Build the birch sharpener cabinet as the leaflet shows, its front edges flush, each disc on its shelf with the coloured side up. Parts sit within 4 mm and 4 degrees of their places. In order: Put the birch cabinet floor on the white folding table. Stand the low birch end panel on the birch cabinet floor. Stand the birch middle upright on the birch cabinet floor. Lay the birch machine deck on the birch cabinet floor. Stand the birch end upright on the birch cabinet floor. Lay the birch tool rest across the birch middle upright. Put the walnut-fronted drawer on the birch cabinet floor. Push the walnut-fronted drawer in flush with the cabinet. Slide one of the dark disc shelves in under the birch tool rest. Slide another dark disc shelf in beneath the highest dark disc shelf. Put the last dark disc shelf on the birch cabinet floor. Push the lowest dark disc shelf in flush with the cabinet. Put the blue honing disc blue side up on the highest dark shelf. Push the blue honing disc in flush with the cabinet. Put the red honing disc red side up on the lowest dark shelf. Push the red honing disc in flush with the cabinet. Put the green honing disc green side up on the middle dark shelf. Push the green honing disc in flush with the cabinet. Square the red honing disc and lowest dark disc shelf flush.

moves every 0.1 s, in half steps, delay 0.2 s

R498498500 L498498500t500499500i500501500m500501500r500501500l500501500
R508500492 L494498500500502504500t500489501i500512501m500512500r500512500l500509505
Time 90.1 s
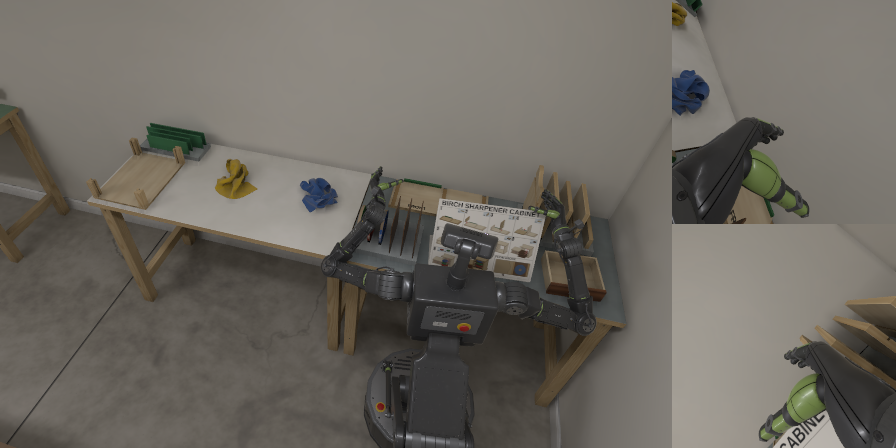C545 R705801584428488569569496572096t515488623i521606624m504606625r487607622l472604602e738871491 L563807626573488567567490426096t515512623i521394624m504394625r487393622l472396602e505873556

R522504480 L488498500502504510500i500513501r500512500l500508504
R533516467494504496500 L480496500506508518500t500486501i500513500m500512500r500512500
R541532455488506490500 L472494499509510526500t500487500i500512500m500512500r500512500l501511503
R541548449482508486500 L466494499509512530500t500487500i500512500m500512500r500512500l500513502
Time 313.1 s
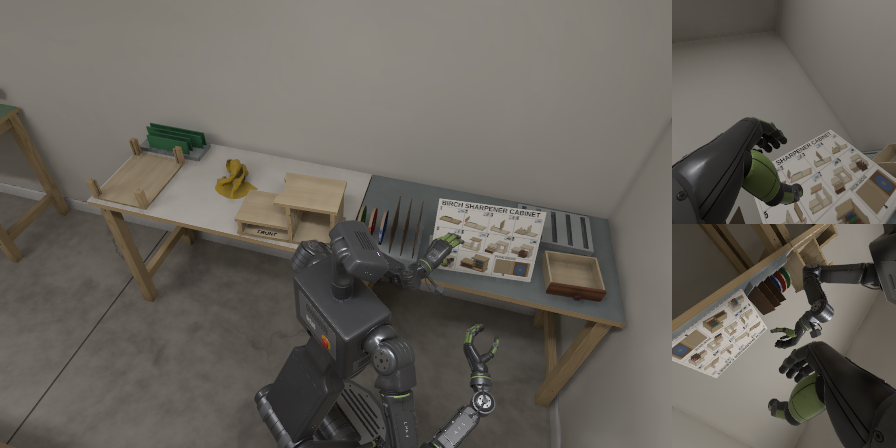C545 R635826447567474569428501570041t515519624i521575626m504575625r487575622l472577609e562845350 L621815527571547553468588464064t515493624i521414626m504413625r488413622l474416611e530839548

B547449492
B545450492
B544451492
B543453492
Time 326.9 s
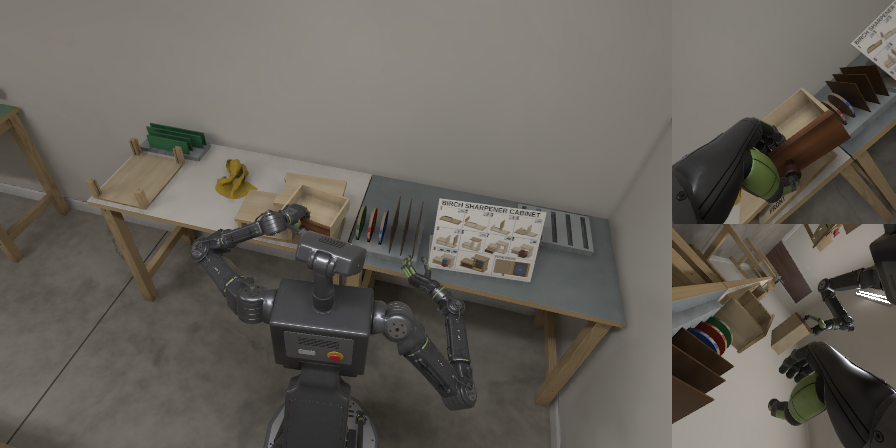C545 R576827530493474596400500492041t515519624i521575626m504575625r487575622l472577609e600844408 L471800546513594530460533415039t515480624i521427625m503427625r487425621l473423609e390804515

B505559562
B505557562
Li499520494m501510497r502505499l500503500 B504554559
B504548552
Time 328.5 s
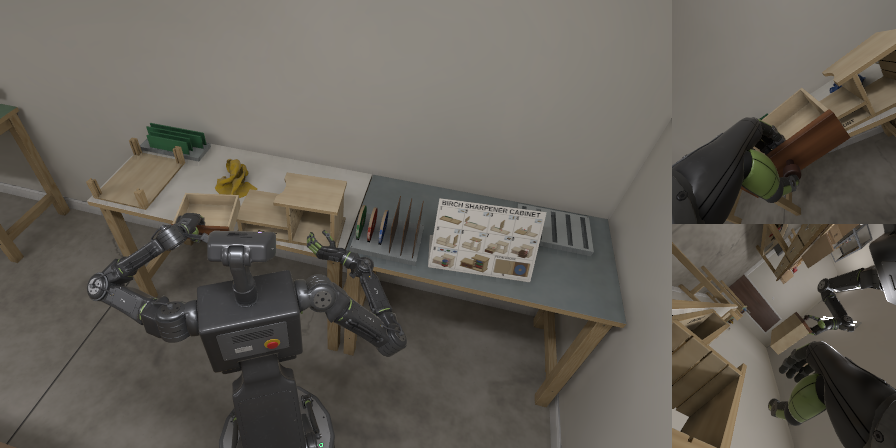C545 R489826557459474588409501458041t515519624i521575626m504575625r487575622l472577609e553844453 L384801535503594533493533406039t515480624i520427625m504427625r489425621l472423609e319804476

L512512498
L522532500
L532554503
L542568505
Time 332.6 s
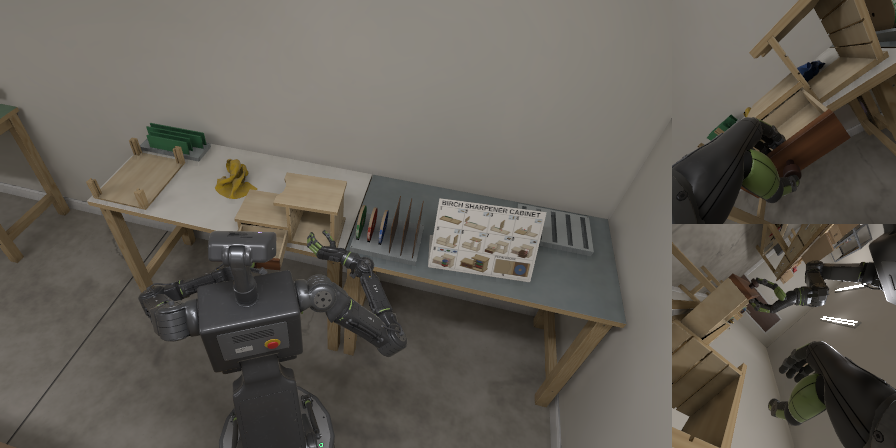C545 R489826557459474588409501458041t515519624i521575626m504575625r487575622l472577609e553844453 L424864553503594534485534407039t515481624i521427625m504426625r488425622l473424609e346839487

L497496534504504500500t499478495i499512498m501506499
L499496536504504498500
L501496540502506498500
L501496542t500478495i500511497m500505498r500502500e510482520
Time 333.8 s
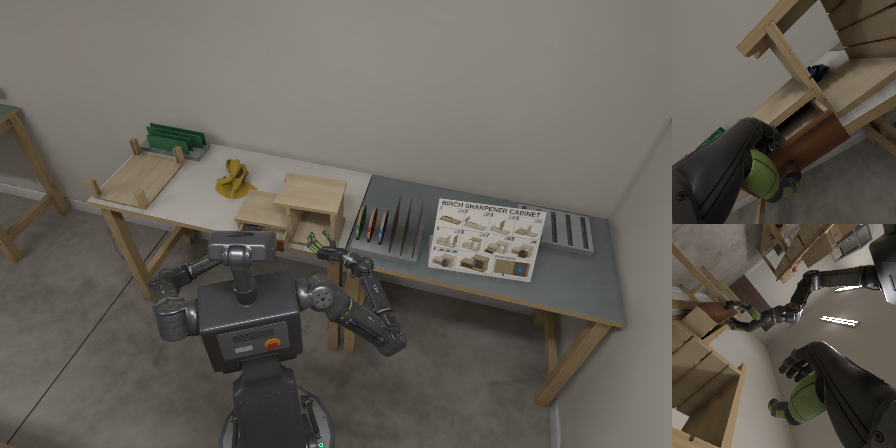C545 R490826557459474588409501458041t515519624i521575626m504575625r487575622l472577609e553844453 L426865582506594534478534409040t515481624i520427626m504427625r487425622l473424609e354832498

L498498498
hold
L498498498498500500500t500484497i500508498m500504499
Lt500495500i500503500m500501500r500501500l500501500
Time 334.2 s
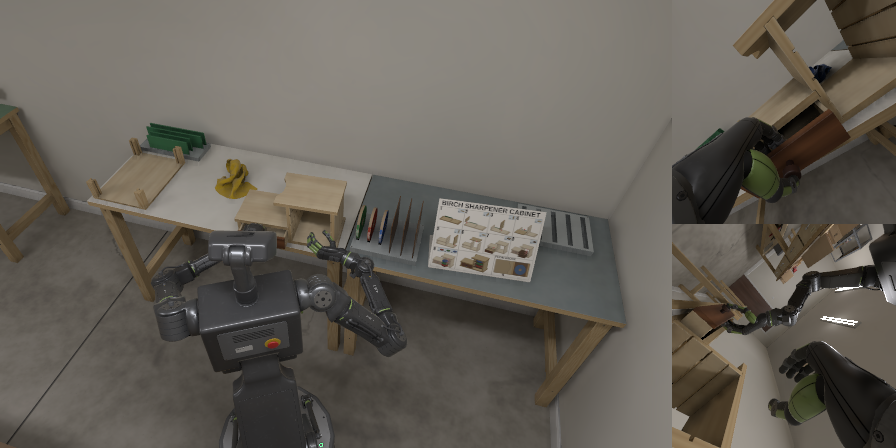C545 R489826557459474588409501458041t515519624i521575626m504575625r487575622l472577609e553844453 L427865585506594534478534409040t515481624i520427626m504427625r487425622l473424609e356831499

Lt500501500i500499500m500499500r500499500l500499500
Lt500503500i500497500m500497500r500496500l500496500
Lt500504500i500495500m500495500r500494500l500494500
Lt500510500i500489500m500490500r500491500l501492500
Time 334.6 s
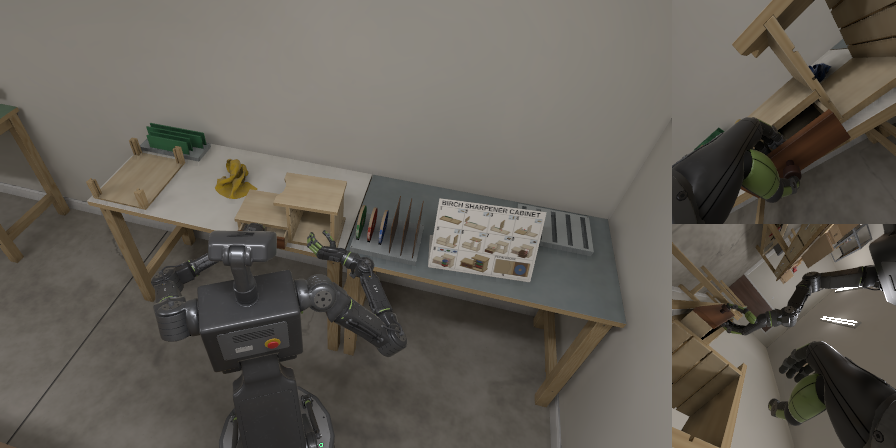C545 R490826557459474588409501458041t515519624i521575626m504575625r487575622l472577609e553844453 L426865585505594533478533408042t515483624i520426626m504426626r487425622l473424609e356831500

Lt500507500i501491500l500495500
Lt500504500i501495500m500495500
Ll499498500
hold
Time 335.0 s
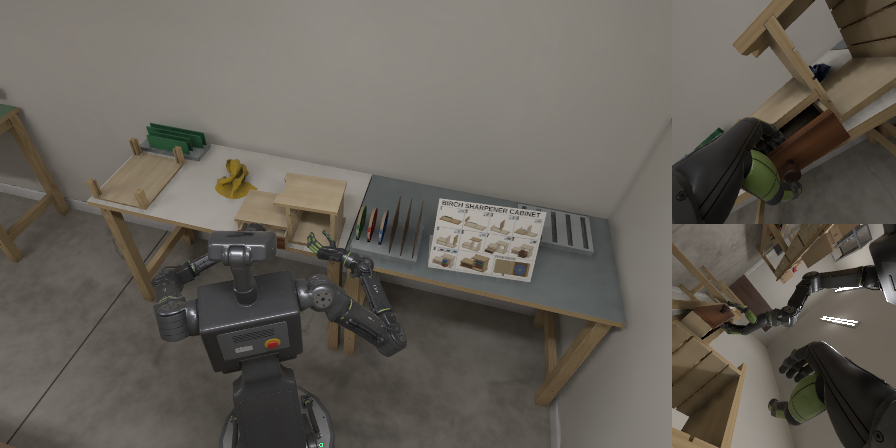C545 R489826557459474588409501458041t515519624i521575626m504575625r487575622l472577609e553844453 L426865585506594533478533408059t515491624i520416626m504417626r487416622l473415609e356831499

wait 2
L498494496508500498500
L496490494516500496500
L494486492524500494500
L492482492528500491500e483528472
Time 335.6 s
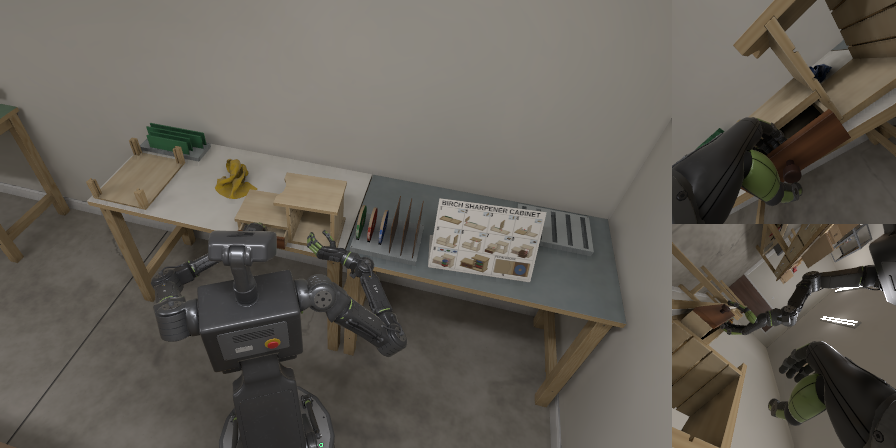C545 R490826557459474588409501458041t515519624i521575626m504575625r487575622l472577609e553844453 L426864585506593535479536409061t515491624i521415626m504416626r487415622l472413609e356832499

L494486490532500491500e487536466
L496490488534498491500e495546458
L496494488536500491500e503552454
L496496490536500491500e509552452
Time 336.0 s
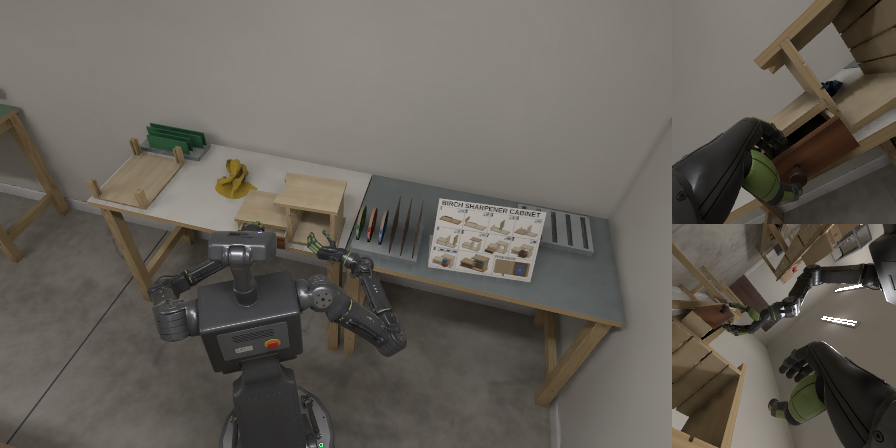C545 R489826557459474588409501458041t515519624i521575626m504575625r487575622l472577609e553844453 L425861584511584553481554418061t515491624i521415626m504416626r487415622l472413609e353838492

L498498496534500491500
L500496502532500493500
L500498512530500493500
L502500522528500493500
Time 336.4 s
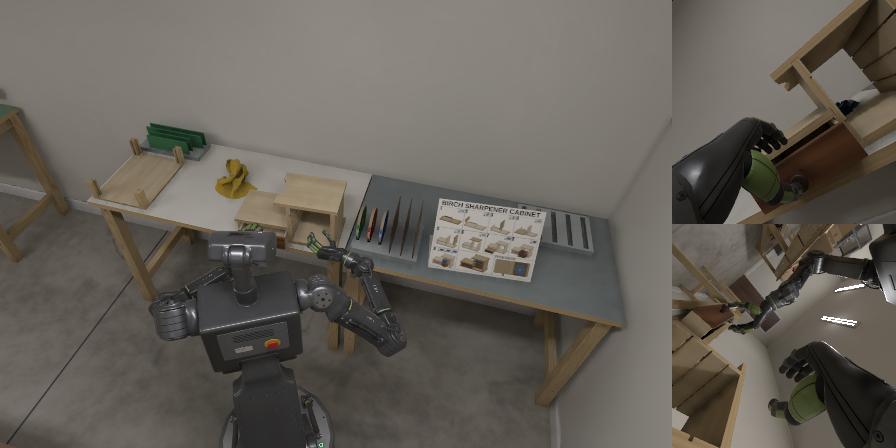C545 R489826557459474588409501458041t515519624i521575626m504575625r487575622l472577609e553844453 L425860583516566573485575435061t515491624i521415626m504416626r487415622l472413609e355849482

L505502530524498496500t501498500e548524493
L505502530522498496500t501497500
L505498528518500498500
L504498522510500498500
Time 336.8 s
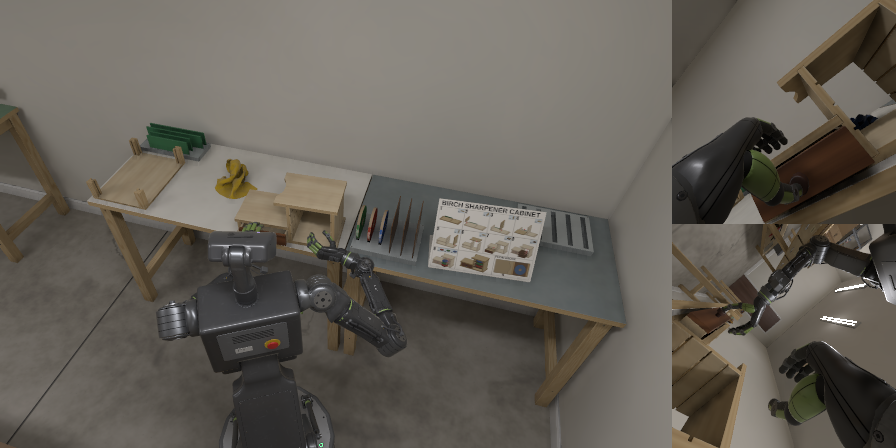C545 R490826557459474588409501458041t515519624i521575626m504575625r487575622l472577609e553844453 L426860588518550585489587451062t515492624i521415626m504416626r487415622l472413609e364857478

L502496518506500498500t500498500
L502496514
hold
hold
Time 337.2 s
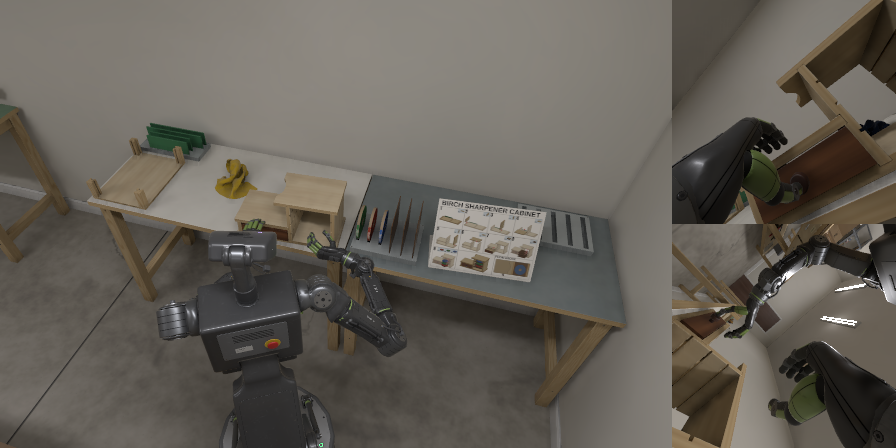C545 R490826557459474588409501458041t515519624i521575626m504575625r487575622l472577609e553844453 L428860594519542589491591459061t515491624i521415626m504416626r487415622l472413609e368856481

hold
L498496498t500498500
hold
R492494504498498498500t500505500i500495500m500495500r500495500l500495500 L496492488
R482490514494494494500 L491482470
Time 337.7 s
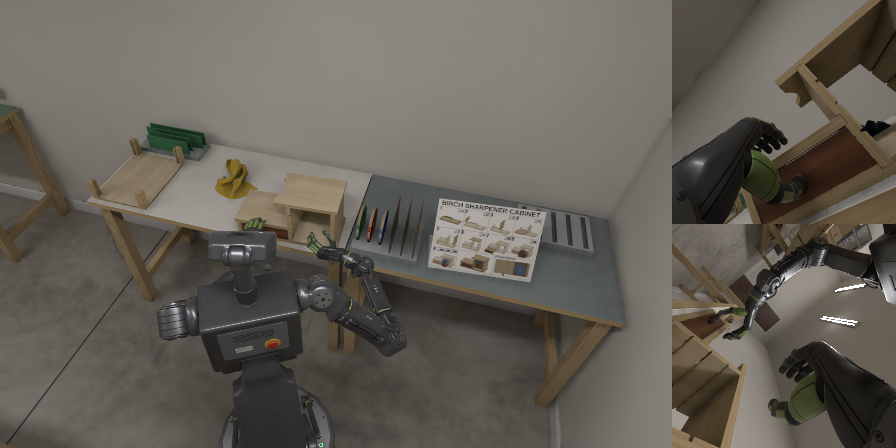C545 R490826557459474588409501458041t515519624i521575626m504575625r487575622l472577609e553844453 L428859595519542589491591459060t515490624i521415626m504416626r487415622l472413609e369856482

R475480529490492488500t500505500i500494500m500495500r500495500l500495500 L485472450t500501500
R469462539486488480500t500504500i500495500m500495500r500496500l500496500 L477460434500500498500
R477440536482488476500t500504499i500497499m500499500 L461446435500502490500
R493418528478490476500t501515496i500492498m500496499 L443432449500502480500
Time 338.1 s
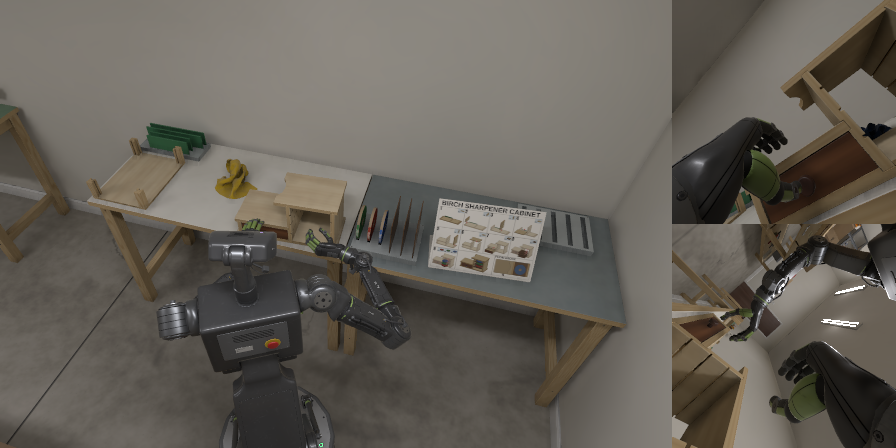C545 R486825561455480587411503455031t515524624i521570626m504570625r488570622l472572609e558839461 L426856589519542589491591459059t515489624i521415626m504416626r487415622l472413609e366858477

R510404510478494476500t500505499i500497499m500499499e537386547 L431426461499502472500
R526404489480500476500t501512497i500493499m500496499e520430514 L427424465499502466500
R545412473480508480500t499493502i500504501m500501501e508470494 L429428465499502464500
R561426463478514484500m500501501 L435432467499504464500
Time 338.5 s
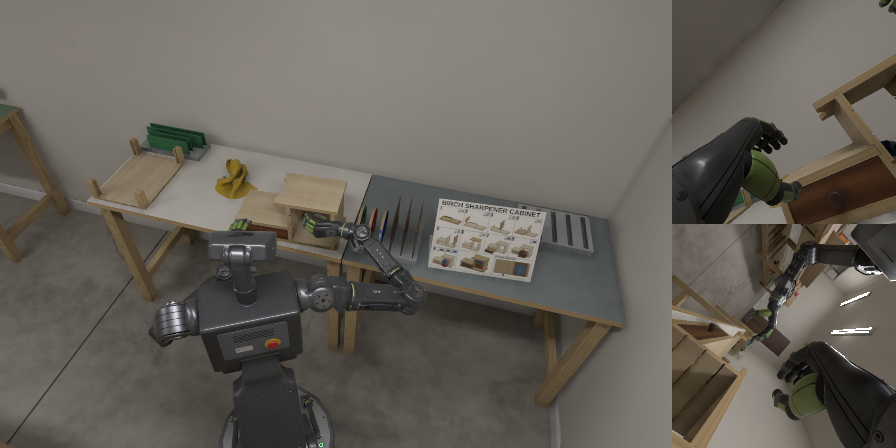C545 R485809567447503585416511447015t516534622i520563624m504566624r488567622l473569609e569814477 L415843578526540588503591458060t515490624i521415626m504416626r487415622l472413609e354858468

R575444457478520488500m500501501 L439436471497504464500
R583462456478524492500 L441440473497502464500
R587482460478528498500 L443442473499502462500e472486477
R589502466480528502500 L446446475499502462500
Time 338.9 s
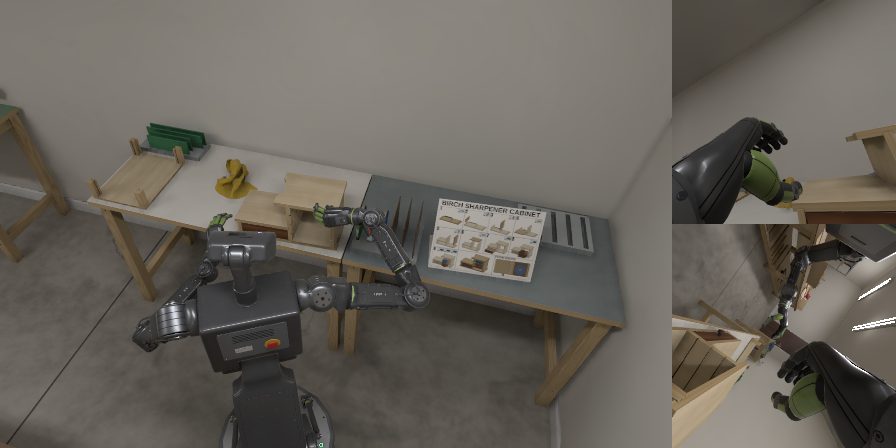C545 R498794560456523587413514452023t515529624i521566625m504567625r488567622l473569609e570812474 L401828571538532587526586456060t515490624i521415626m504416626r487415622l472413609e343854461

R592520474482528508500 L446446475499502464500
R590536486484528512500 L447446473499502464500
R582550500486528514500e485534452 L447448473497502464500
R574558515488526514500 L447448475497502464500
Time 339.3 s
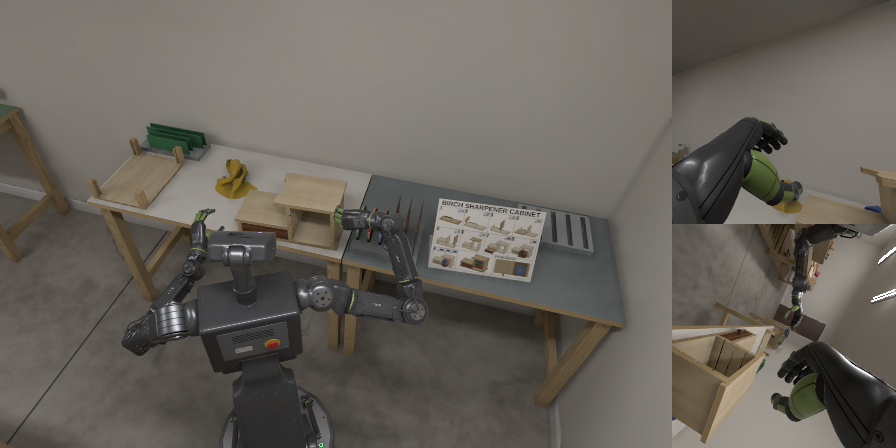C545 R518794553473536589405506469024t515528624i521567625m504566625r488567622l473569609e568820465 L389815566547521586549575455060t515490624i521415626m504416626r487415622l472413609e337851456

R568564523492524512500 L448446477499504462500
R561568527496524508500 L448448477499502462500e476478482
R557574529496524506500 L446448475497502464500e472472481
R553576529496522504500 L445444473497502464500e472472481
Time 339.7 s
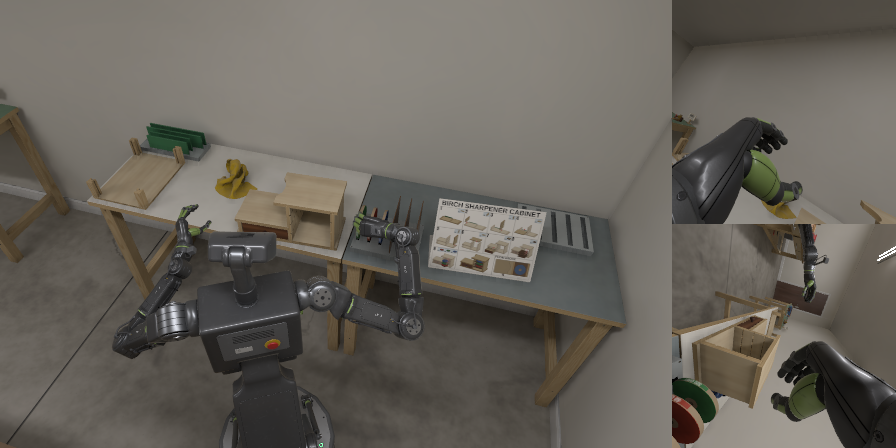C545 R536808555486542590401494488024t515528624i521567625m504566625r488567622l473569609e565827456 L378803560553508584567558453060t515490624i521415626m504416626r487415622l472413609e332848451

R551578525498522500500 L443444473497502464500e474472481
R548580521498522496500 L443442473499502464500e472470481
R546580517498520494500 L441440471499504464500
R544578513496518494500 L435434469499502464500
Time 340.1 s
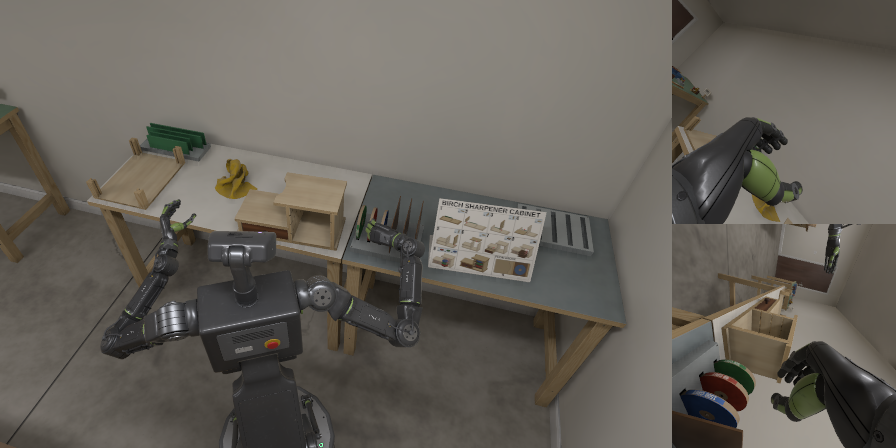C545 R551828563503544590401491508024t515528624i521567625m504566625r488567622l473569609e561833451 L365789554554493584580533450060t515490624i521415626m504416626r487415622l472413609e324840446

R536566509496516494500 L433430467497502466500
R526550505498512494500 L435432469497502470500e465442467
R514530504500508496500 L443442473500502476500e471446469
R504512500 L458454479500500482500e482464478
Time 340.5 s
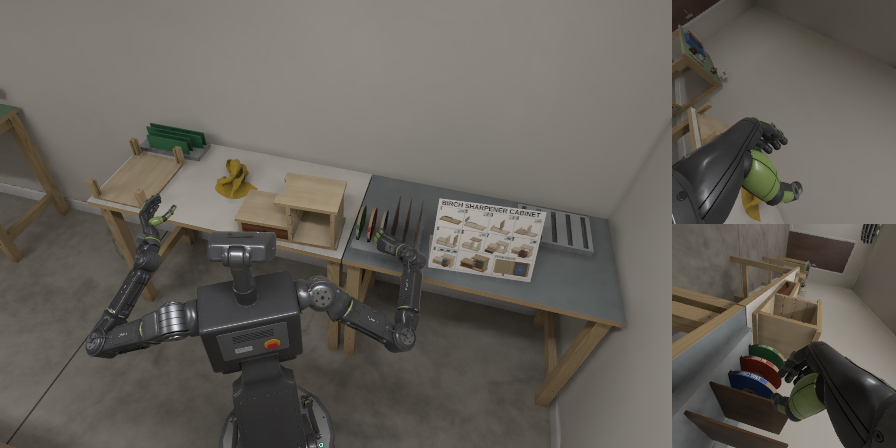C545 R559843565515546588402495519024t515528624i521567625m504566625r488567622l473569609e559836450 L352776549553481583585513449060t515490624i521415626m504416626r487415622l472413609e318832442

R500500498 L474472487500500490500e494488492
L488486494e500500498
hold
L500500500500500500500
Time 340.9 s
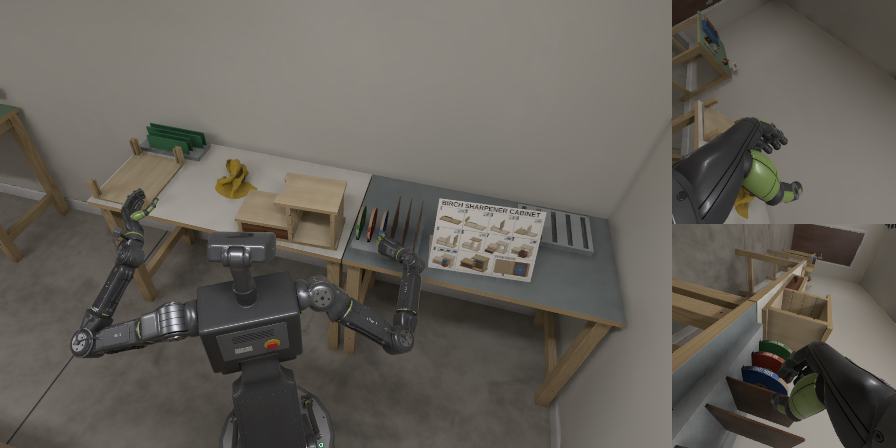C545 R561847566519546587403497523024t515528624i521567625m504566625r488567622l473569609e558837450 L343766544550474582585501448060t515490624i521415626m504416626r487415622l472413609e314824437

L500500500
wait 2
R500498500
R500498502 L498502500
hold
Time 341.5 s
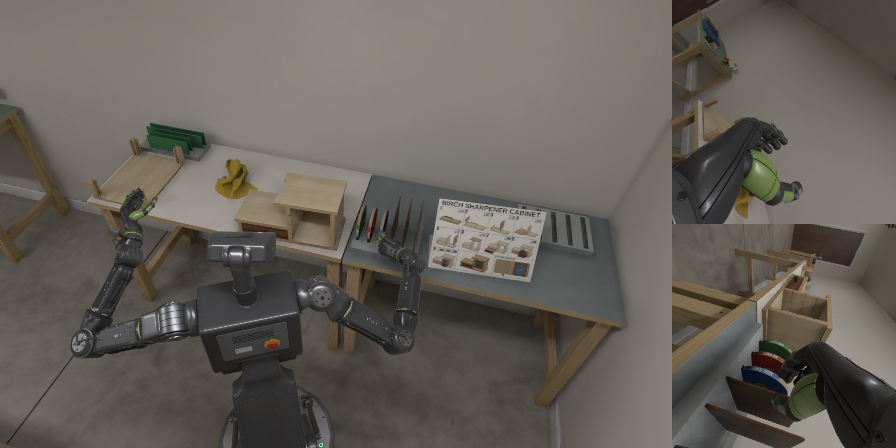C545 R561847566519546587403497523024t515528624i521567625m504566625r488567622l473569609e558837450 L343766544550474582585500448060t515490624i521415626m504416626r487415622l472413609e314824437

hold
L500498500
hold
R500498502
R502506514
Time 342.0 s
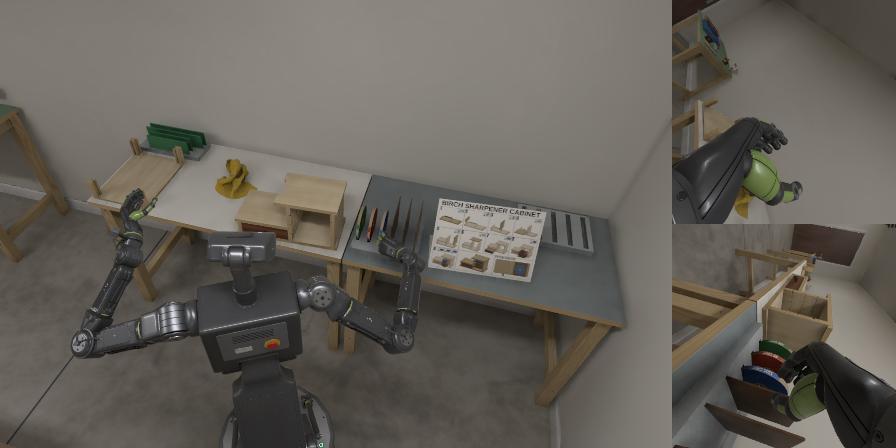C545 R561847566519546587403497523024t515528624i521567625m504566625r488567622l473569609e558837450 L343766544550474582585501448060t515490624i521415626m504416626r487415622l472413609e314824437

R507512530500500502500
R509516540
R511518542
R511516542
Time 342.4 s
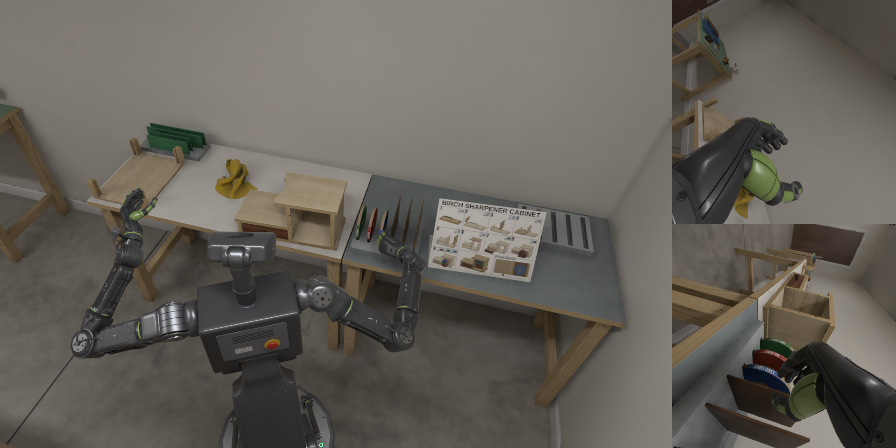C545 R562849569518546587403496523024t515528624i521567625m504566625r488567622l473569609e559837453 L343766544550474582585501448060t515490624i521415626m504416626r487415622l472413609e314824437

R511514540
R511512536500500502500
R509512528
R504506516
